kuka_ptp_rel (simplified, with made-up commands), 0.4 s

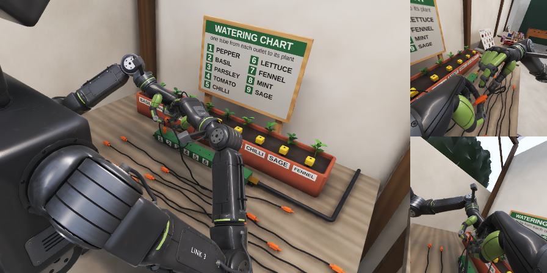R joints 30 28 -25 113 88 -47 -24, 454 1 242, 14 76 -64, 37 56 74, 22, tips 15 21 125, 15 73 126, 7 43 74, -10 40 66, -21 39 60. L joints 49 24 -30 95 85 -85 17, 459 30 204, -47 -46 -75, -72 70 2, 3, tips 19 -31 108, 19 -53 109, 7 -45 63, -10 -43 56, -22 -42 51. Torso joints 414. Base. Camera -97 -470 664, 70 45 -56, 58 -81 8

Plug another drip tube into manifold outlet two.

R: PTP_REL {A1 0.25, A2 -0.41, A3 -0.25, A4 -0.62, A5 0.74, A6 -0.35, A7 -1.45}
R: SET_thumb({thumb_x 0.2, thumb_y 1.7, thumb_z -0.3})
R: SET_index({index_x 0.3, index_y -1.2, index_z -0.3})
L: PTP_REL {A1 0.03, A2 -0.04, A3 -0.02, A4 -0.07, A5 -0.02, A6 0.01, A7 -0.02}
L: GRIP(0.0)
